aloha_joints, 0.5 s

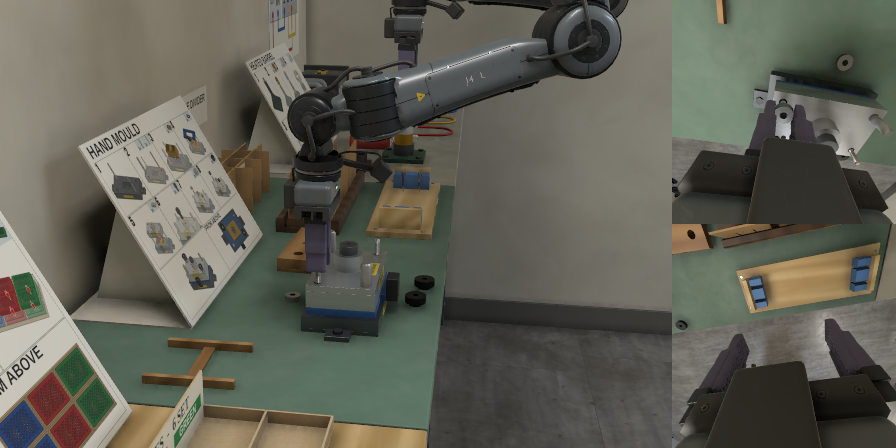R joints -30 7 -12 133 1 -103 12, 250 -200 283, 0 0 -100, 0 -100 0, 94. L joints -12 2 15 90 -23 -78 7, 337 327 103, 0 0 -100, -1 -100 0, 21. Torso joints 727. Base. Camera 148 1473 536, 13 -94 -31, -99 -14 1
[-0.207, 0.027, 0.265, 1.573, -0.404, -1.362, 0.130, 0.23, -0.516, 0.123, -0.201, 2.328, 0.026, -1.799, 0.210, 1.00, 0.727, 0.000, 0.000, 0.000]

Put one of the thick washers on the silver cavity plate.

[-0.201, 0.043, 0.243, 1.530, -0.386, -1.325, 0.133, 0.01, -0.516, 0.123, -0.201, 2.328, 0.026, -1.799, 0.210, 1.00, 0.727, 0.000, 0.000, 0.000]
